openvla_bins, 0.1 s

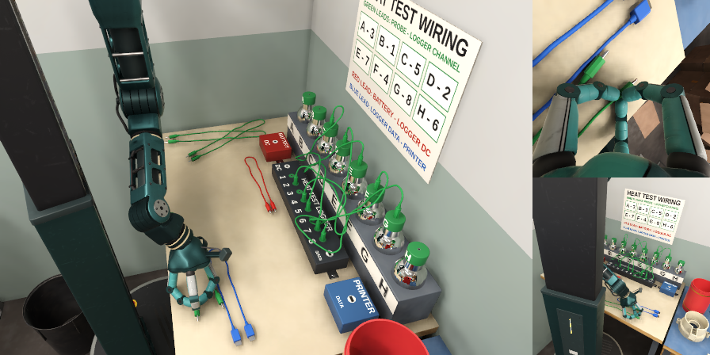R -156 289 873, 13 98 12, -74 18 -65, 6, tips 0 -12 136, 9 5 135, -10 6 136. Base. Camera 797, 1 -76 -65

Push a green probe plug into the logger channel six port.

128 128 128 128 128 128 0 128 128 127 128 128 128 129 127 127 128 128 128
